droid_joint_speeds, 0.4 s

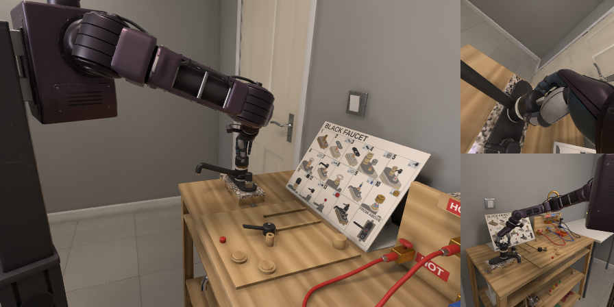R joints 67 29 -86 75 81 -42 -16, 563 -33 137, -1 -2 -100, 53 85 -2, 43, tips 12 13 105, 17 68 105, 3 69 105, -10 63 102, -23 64 92. Torso joints 834. Base. Camera -127 -720 474, 64 70 -31, 74 -67 3

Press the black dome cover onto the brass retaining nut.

[-0.05, -0.04, 0.00, -0.08, 0.01, 0.03, -0.06, 0.65, 0.000, 0.000, 0.000, 0.000, 0.000, 0.000, 0.000, 0.000, 0.000, 0.000, 0.000, 0.000, 0.000, 0.000, 0.000, 0.000, 0.000, 0.000, 0.000]
